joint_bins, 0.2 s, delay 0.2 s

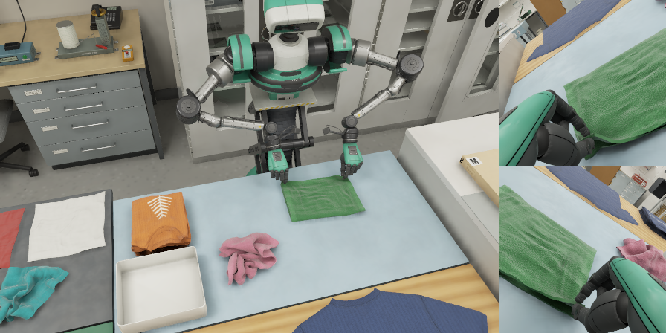R joints 67 53 -97 130 13 -70 95, 409 -87 839, 10 12 -99, 99 1 11, 0, tips 16 38 123, 17 55 124, 7 45 62, -10 43 56, -22 42 51. L joints 90 63 -120 129 15 -56 101, 429 164 838, 11 -12 -99, -99 -2 -10, 0, tips 16 -37 124, 17 -54 124, 7 -45 63, -10 -43 56, -22 -42 51. Torso joints 274. Base. Camera 1510 -416 2077, -69 12 -71, 17 98 -1

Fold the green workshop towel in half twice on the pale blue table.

128 128 128 128 128 128 128 0 128 128 128 128 128 128 128 128 128 128 128 128 128 128 128 127 128 128 128 127 128 129 0 128 128 128 128 128 128 128 128 128 128 128 128 128 128 128 128 128 128 128
